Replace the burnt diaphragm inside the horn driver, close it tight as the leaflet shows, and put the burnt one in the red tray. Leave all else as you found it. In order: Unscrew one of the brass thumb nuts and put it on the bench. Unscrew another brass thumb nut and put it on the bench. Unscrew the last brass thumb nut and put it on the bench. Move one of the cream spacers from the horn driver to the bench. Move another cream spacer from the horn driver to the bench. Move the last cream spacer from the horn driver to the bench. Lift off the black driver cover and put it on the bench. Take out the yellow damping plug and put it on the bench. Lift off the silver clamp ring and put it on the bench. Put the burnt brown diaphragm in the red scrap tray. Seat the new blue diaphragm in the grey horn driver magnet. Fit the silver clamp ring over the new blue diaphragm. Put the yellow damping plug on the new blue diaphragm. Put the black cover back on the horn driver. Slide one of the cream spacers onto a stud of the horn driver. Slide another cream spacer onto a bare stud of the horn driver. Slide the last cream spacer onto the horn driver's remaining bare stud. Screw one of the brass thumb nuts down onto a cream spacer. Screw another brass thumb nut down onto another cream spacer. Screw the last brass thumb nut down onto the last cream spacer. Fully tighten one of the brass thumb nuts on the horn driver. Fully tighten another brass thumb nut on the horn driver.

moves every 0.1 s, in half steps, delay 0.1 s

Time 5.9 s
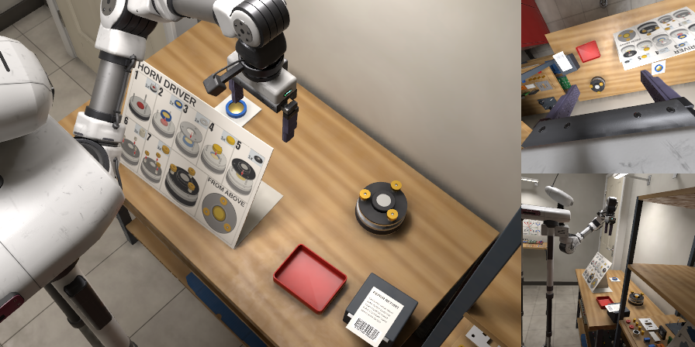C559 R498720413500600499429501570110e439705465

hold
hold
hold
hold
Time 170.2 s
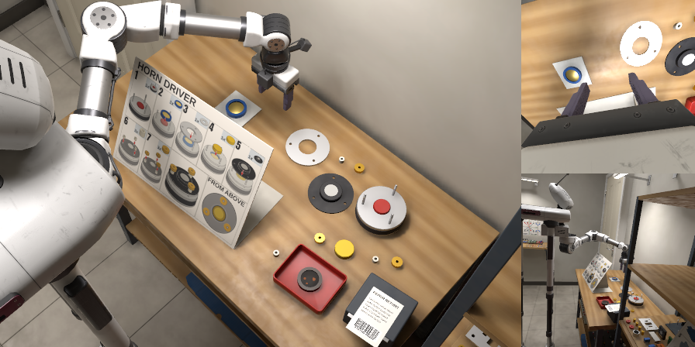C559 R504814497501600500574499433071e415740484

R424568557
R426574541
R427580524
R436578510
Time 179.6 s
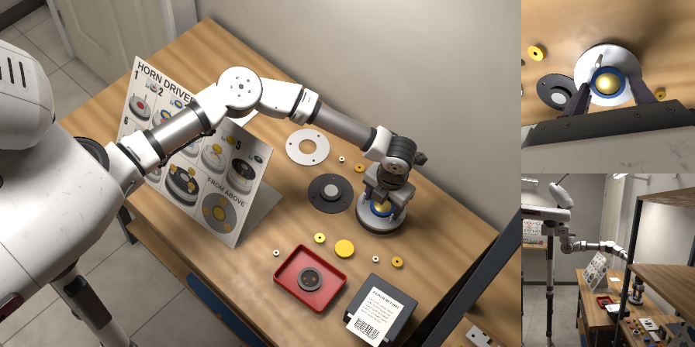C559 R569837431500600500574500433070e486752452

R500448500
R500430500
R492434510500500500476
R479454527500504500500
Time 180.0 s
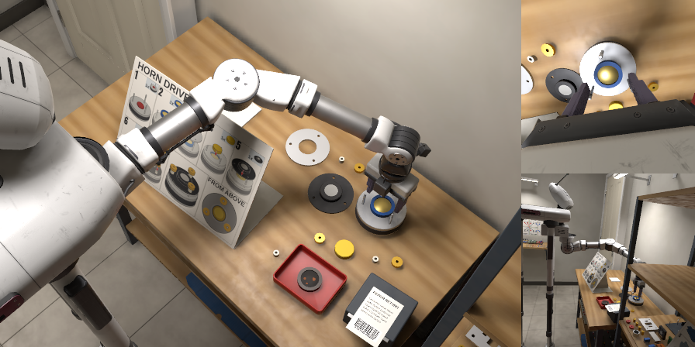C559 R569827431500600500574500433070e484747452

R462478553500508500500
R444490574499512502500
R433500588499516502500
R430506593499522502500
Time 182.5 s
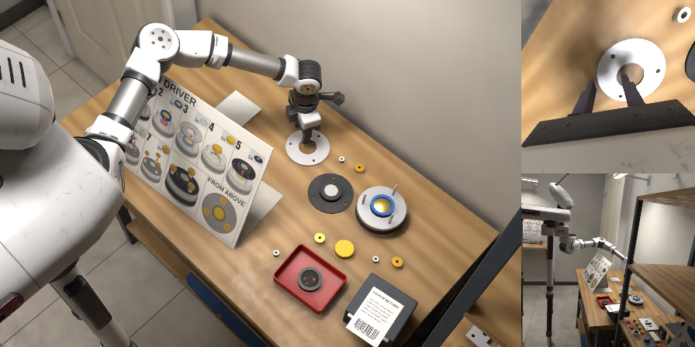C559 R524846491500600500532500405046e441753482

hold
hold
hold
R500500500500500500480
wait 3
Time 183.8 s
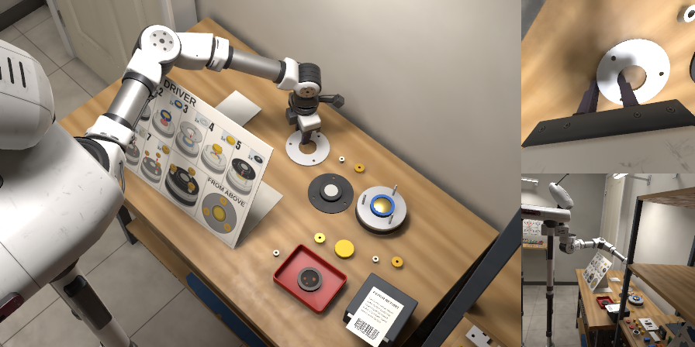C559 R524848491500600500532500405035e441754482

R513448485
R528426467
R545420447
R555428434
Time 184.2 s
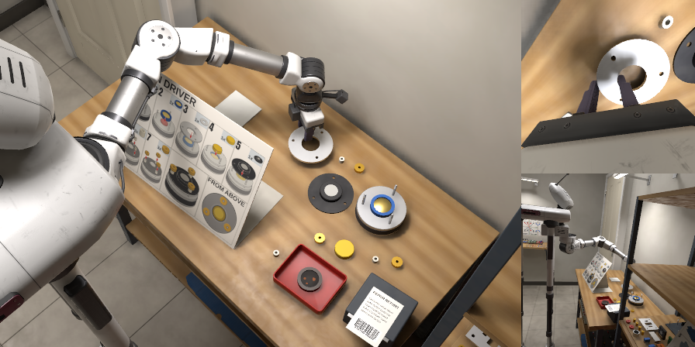C559 R527837487500600500532500405035e444747481

R565442424
R568454419
R569460417
R570468415499502497500
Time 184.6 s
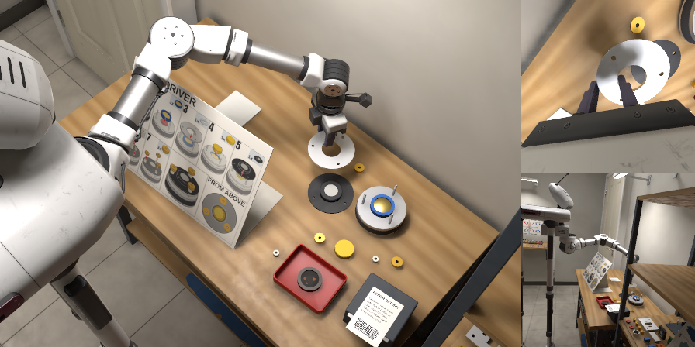C559 R539827474499600500532501405035e452743477

R572474414
R575480413
R573488412
R572500414
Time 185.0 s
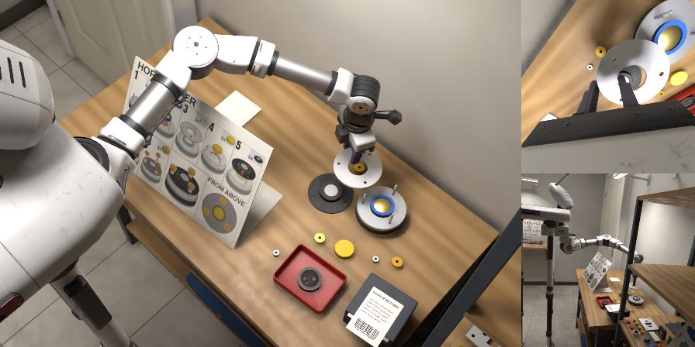C559 R555821454500600500531500405035e470743466

R560512427
R541524450
R521522475
R507514492
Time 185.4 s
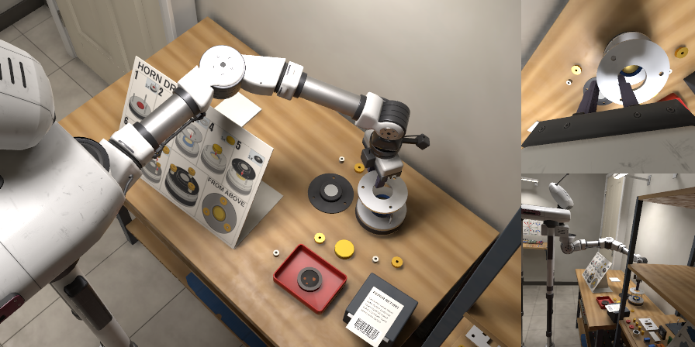C559 R565824441500600500531500405035e479747458

R503502499
hold
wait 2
R500500500
R500502500
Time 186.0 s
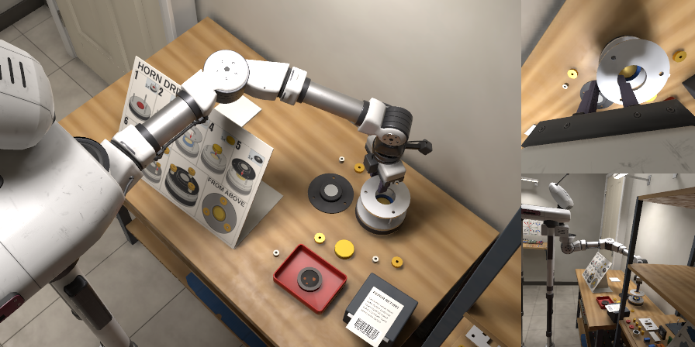C559 R566825441500600500531500405035e479747458

R500506500
R500510500
R500510500
R500510500
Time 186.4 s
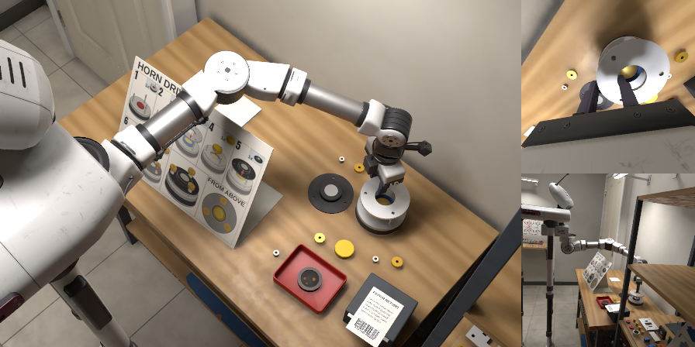C559 R566827441500600500531500405035e480748458

R500512500
R500512500
R500512500
R500510500
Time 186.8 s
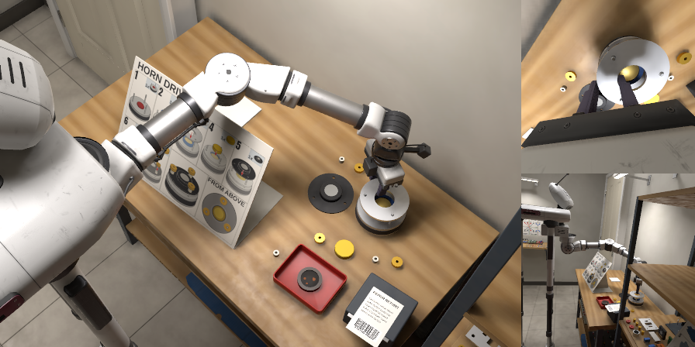C559 R566829441500600500531500405035e480749458

R500512500
R500512500
R500512500
R500510500
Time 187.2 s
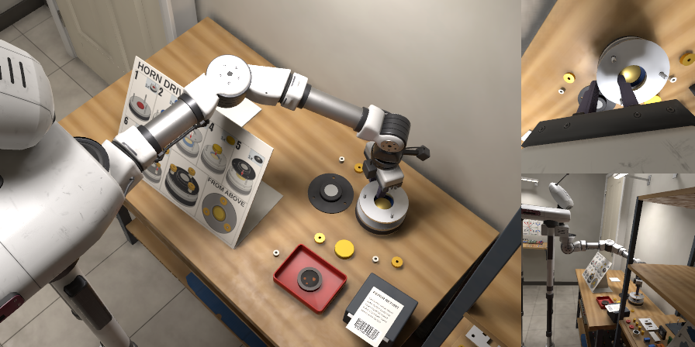C559 R566832441500600500531500405035e480751458

R500510500
R500512500
R500512500
R500510500
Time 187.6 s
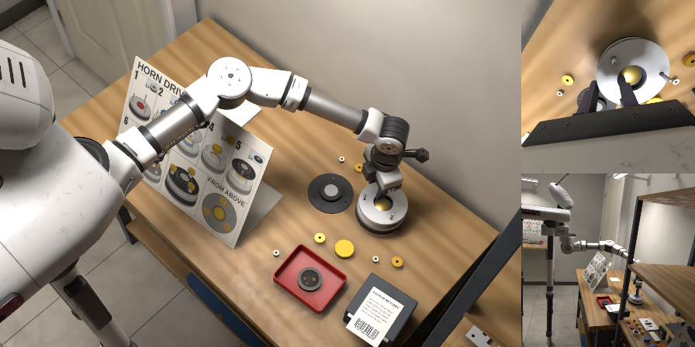C559 R566835441500600500531500405035e481752458

hold
hold
R500500500502500501511
hold
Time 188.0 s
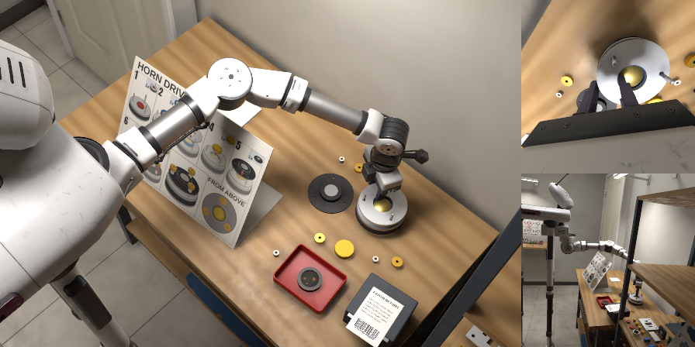C559 R566835441500600500531500405035e481752458

hold
hold
hold
hold
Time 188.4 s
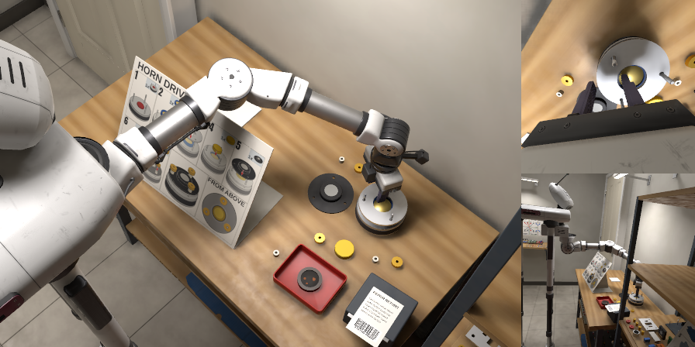C559 R566835441500600500531501405046e481752457

R500498500
R500480500
R499460497
R499444497
R494442492500498500513
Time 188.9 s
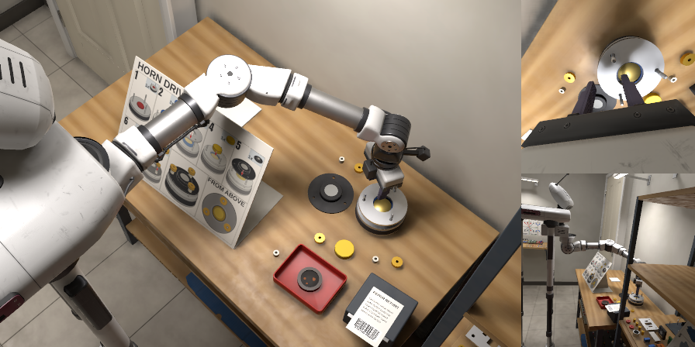C559 R566830441500600500531500405046e480750458

R480456470500492500500e486458504
R464472442498484499500
R451494419500474500500
R444508406500466500500
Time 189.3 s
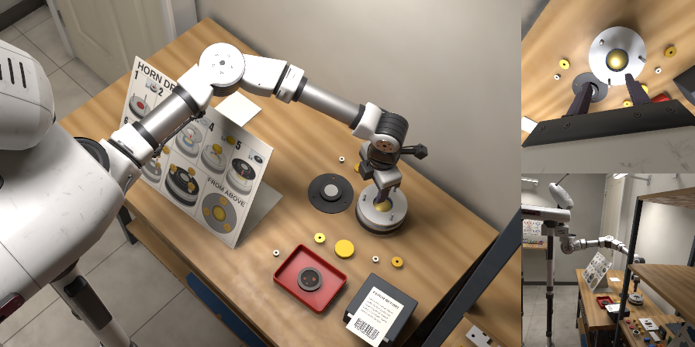C559 R560822431500600500541500409059e477741459

R443528404500462500500
R445544411498460499500
R453566424498460499500
R463578439498464499500
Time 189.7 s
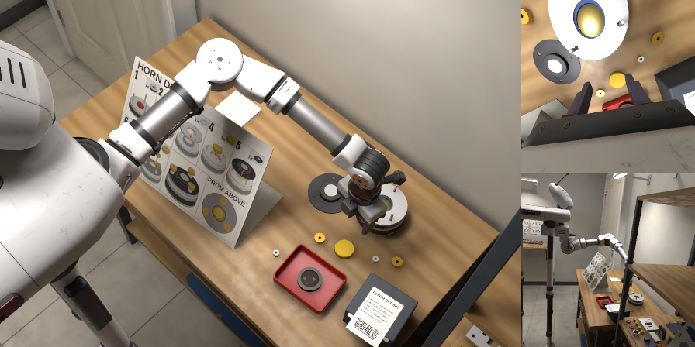C559 R549830413501600500564500423059e478739457

R476574463499474502500
R489556484499482502500
R497532495
hold
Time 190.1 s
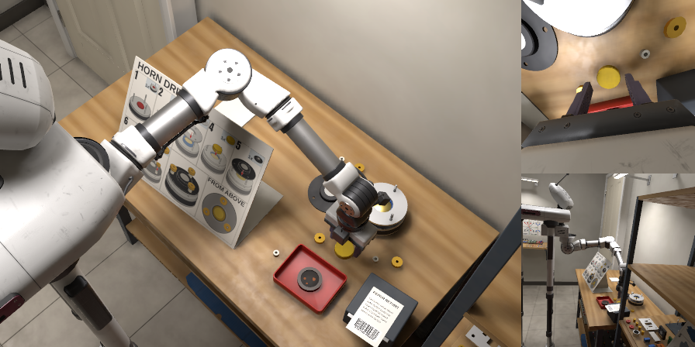C559 R546842408499600500574501433059e481744456

hold
hold
R498510499
R499520497
R499524497
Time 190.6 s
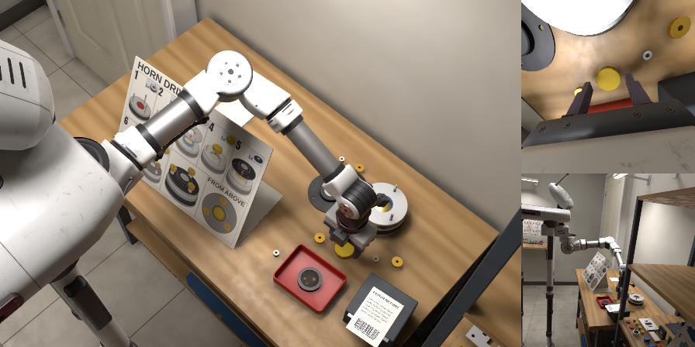C559 R546844407500600500574500433059e481745456

R500520500
hold
R500504500
hold
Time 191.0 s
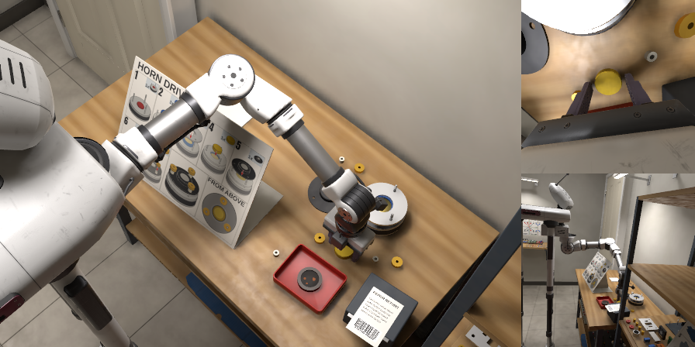C559 R546847407500600500574500433059e482746455

R500500500501500498481
hold
hold
hold
hold
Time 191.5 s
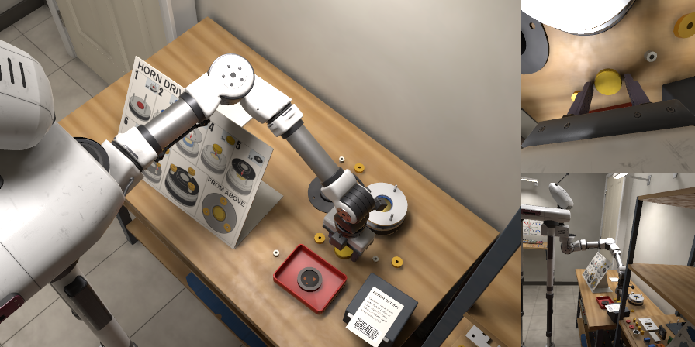C559 R546847407500600500574500433045e482746455

hold
R500490500
R500472500500500500495
R505446504
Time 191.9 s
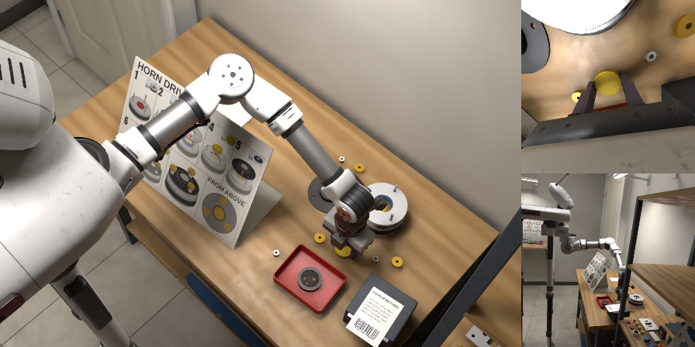C559 R546845407500600500574500433045e481745456

R511420512
R524406525
R538408538
R553424551
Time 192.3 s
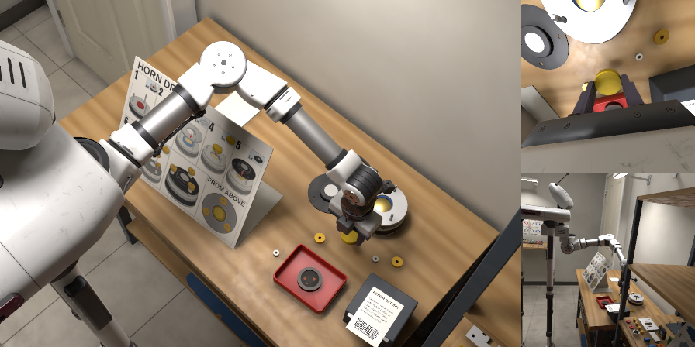C559 R549830411501600500574500433045e479738456

R563442565
R569464571
R573488574
R562510562
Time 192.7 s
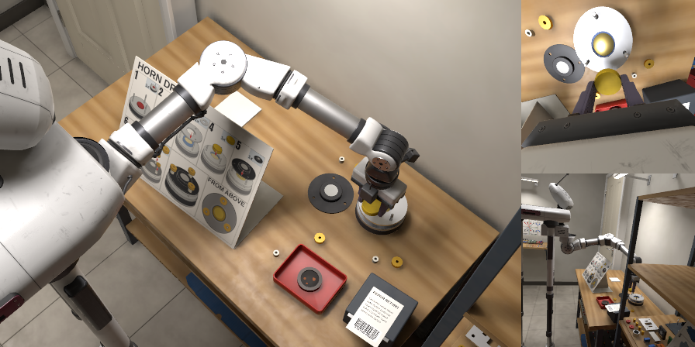C559 R563819425500600500574500433045e481739454

R541528543
R521528519
R508516507
hold
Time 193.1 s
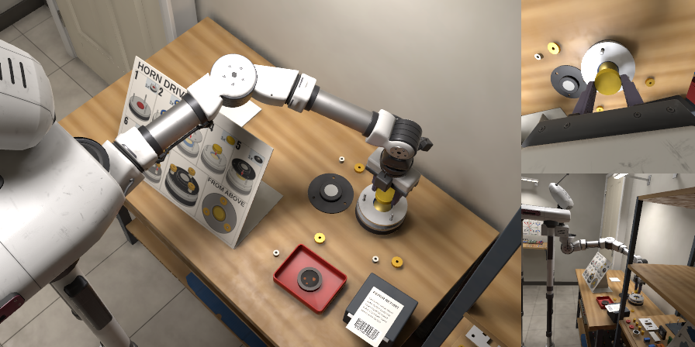C559 R569823431500600500574500433045e484744453

hold
R500512500
R501524503
R502530501
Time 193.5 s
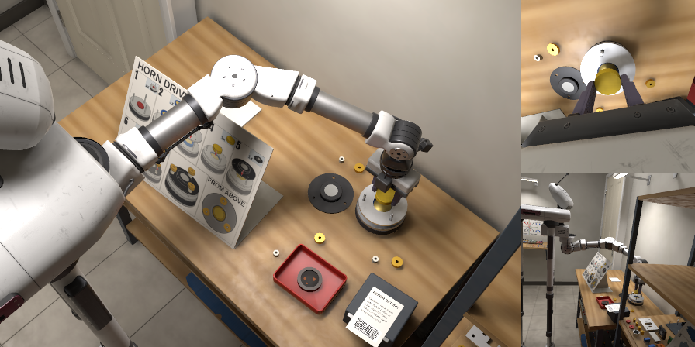C559 R569825431500600500574500433045e484744452

R502526501
R500524500
R499524502
R500520500
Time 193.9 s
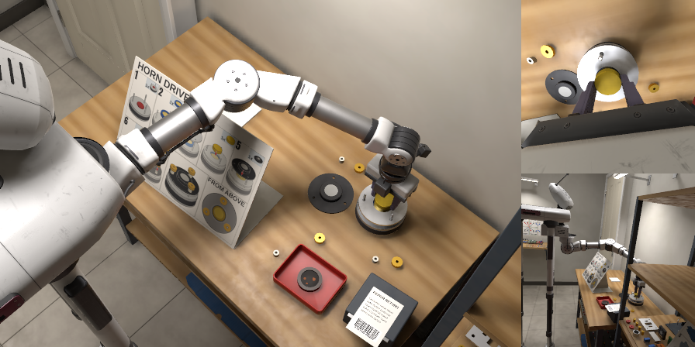C559 R569831432500600500574500433045e485748452

R500514500
R500510500
R500508500
R500506500
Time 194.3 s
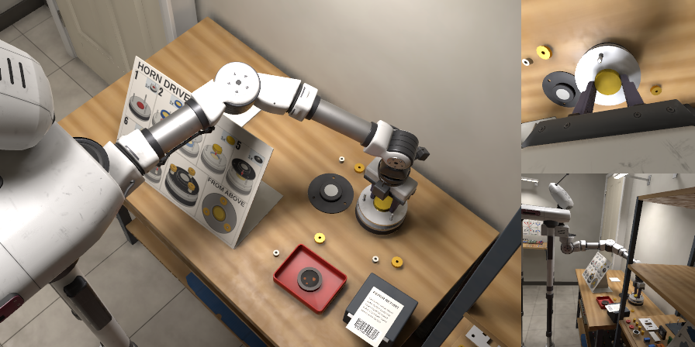C559 R569833431500600500574500433045e485749452

hold
hold
R500500500500500500514
hold
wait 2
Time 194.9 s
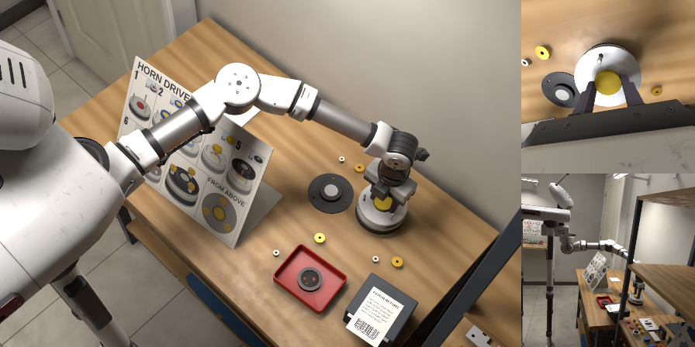C559 R569834431500600500574500433045e485749452

hold
hold
R500498500
R500482500
R500466500
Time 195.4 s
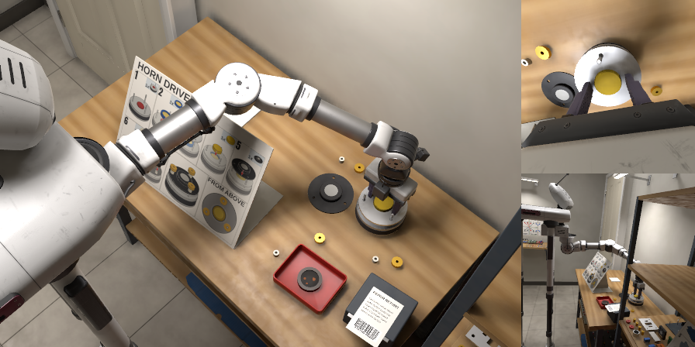C559 R569833431500600500574500433059e485749452

R498452499
R493448496500498500509
R477446488500494500500
R456448488500488500500
